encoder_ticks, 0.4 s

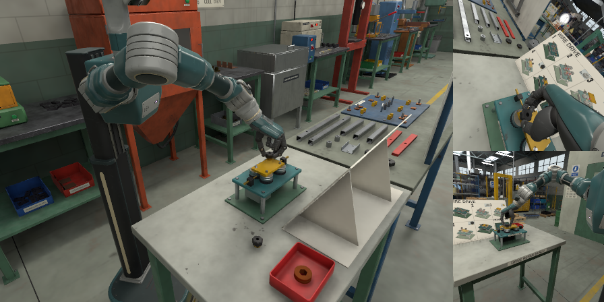R joints 119 34 -129 115 62 -51 88, 541 -57 140, -1 2 -100, 99 12 -1, 19, tips 13 30 123, 25 63 125, 7 64 125, -10 43 56, -22 42 51. Torso joints 717. Base. Camera 584 -860 566, -20 86 -46, 98 21 -3
3403,2433,579,3361,2752,1472,3047,19,13,30,123,25,63,125,7,64,125,-10,43,56,-22,42,51,717,0,0,2048

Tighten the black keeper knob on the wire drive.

3341,2272,659,3243,2922,1088,3528,4,20,56,113,22,50,121,6,51,119,-10,43,56,-22,42,51,717,0,0,2048
